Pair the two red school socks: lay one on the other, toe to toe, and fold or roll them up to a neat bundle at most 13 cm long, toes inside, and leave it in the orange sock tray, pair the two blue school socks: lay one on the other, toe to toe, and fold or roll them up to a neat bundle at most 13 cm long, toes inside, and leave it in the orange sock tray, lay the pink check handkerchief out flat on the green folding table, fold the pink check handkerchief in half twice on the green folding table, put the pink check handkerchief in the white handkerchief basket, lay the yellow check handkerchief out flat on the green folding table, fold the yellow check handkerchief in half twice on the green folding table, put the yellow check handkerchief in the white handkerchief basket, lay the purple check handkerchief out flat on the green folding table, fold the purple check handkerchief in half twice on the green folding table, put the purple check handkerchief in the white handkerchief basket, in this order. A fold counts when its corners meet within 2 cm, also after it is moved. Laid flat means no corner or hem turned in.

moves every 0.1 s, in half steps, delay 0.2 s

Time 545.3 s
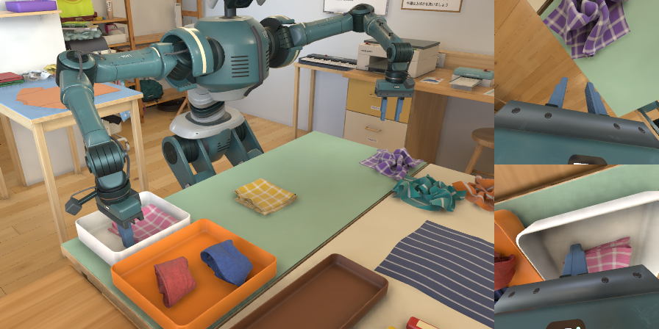C525 R437639441507599508427500569000e400555498 L620614579500600500400500506035e606542650

R503496503508500492500
R503496503508500492500
R503496503510500492500
R501494502510500492500
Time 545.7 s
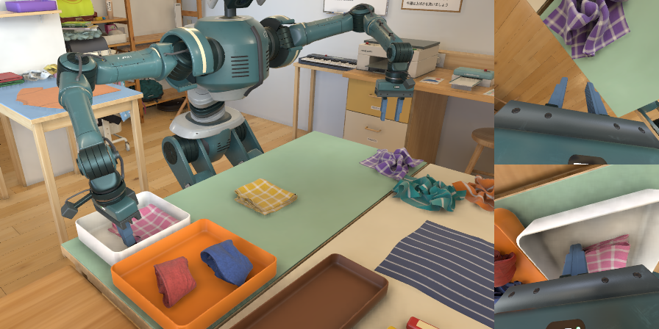C525 R438638442514598515427500569000e401556497 L620614579500600500400500506035e606542650

R503494505508500492500
R505494505508500492500
R505492505508500492500
R505492505508500492500
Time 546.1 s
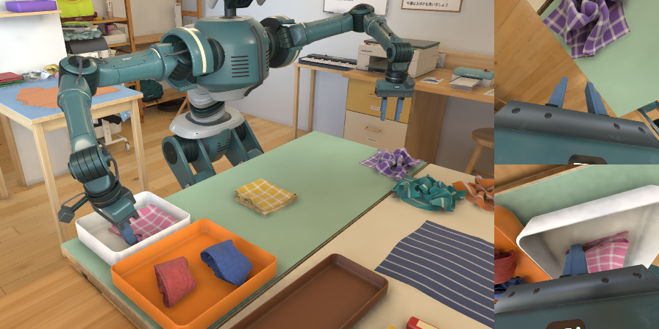C525 R439637442520595522427500568000e402558496 L620614579500600500400500506035e606542650

R505494505505500495500
R501498502502500499500
hold
R500500500
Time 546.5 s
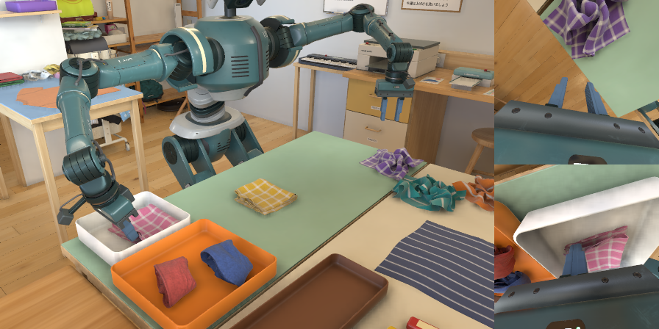C525 R440635444525593527427500568000e403559496 L620614579500600500400500506035e606542650

hold
hold
R498504500498500501500
R498508500495500505500
R496512499492500508500
